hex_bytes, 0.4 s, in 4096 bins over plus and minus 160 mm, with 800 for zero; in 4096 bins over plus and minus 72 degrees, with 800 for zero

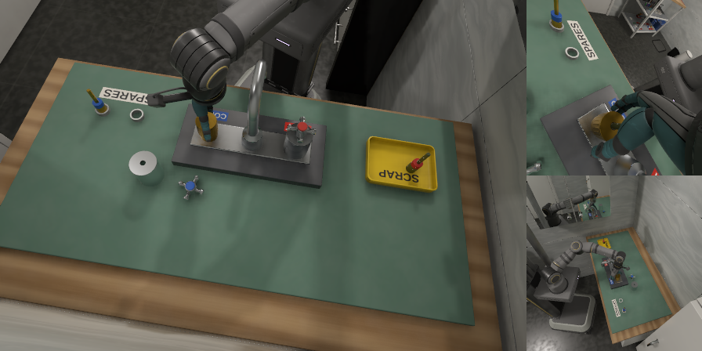R -87 538 338, 4 94 -34, -12 34 93, 64, tips 13 1 105, 20 78 105, 6 77 105. Base. Camera 616, 5 92 39, 100 -5 0

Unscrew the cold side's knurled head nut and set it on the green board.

8077FB7FC8057FB7FA8648008A780180174C8027FF73D801800800800
